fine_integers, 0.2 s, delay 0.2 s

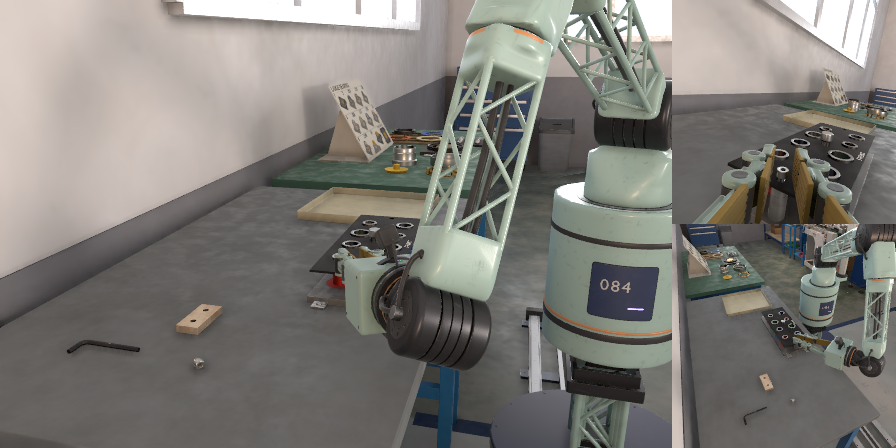R 546 -448 882, -85 -52 -13, -52 85 0, 22. Base. Camera 1432 -188 1218, -91 -30 -29, -31 95 -1
54599,-44809,88239,4649,-16589,4065,2224,0,0,0

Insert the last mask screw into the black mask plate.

54798,-44886,89303,4617,-16667,4112,3005,7,0,1
